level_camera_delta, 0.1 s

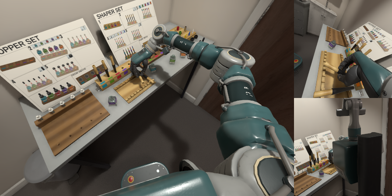R -48 462 460, -11 98 -18, -94 -16 -30, 12, tips 15 29 124, 24 55 126, 6 55 126, -10 41 59, -21 41 54. Base. Camera 532, 0 83 55, 100 0 0

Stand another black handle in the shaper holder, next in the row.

R496492502490514509488t501508498i499495498m500497499r500500500l500500500 B500500500
